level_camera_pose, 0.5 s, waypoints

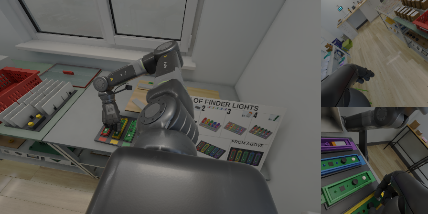R -187 549 361, 0 100 -1, 31 -1 -95, 10, tips 18 29 107, 18 65 108, 6 43 74, -10 40 66, -22 39 59. L -522 77 -143, 0 100 0, 99 0 -15, 96, tips 15 12 123, 21 -106 124, 4 -106 125, -13 -107 122, -28 -104 102. Base. Head -81 47. Camera 601, 3 74 68, 100 -4 0
R453637340500600499531499405010t500500500i500500500m500500500r500500500l500500500 L370519214500600500599500485096t500500500i500500500m500500500r500500500l500500500 B500500500 E500500

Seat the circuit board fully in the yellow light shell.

R453641340500600499531499405010i500499500
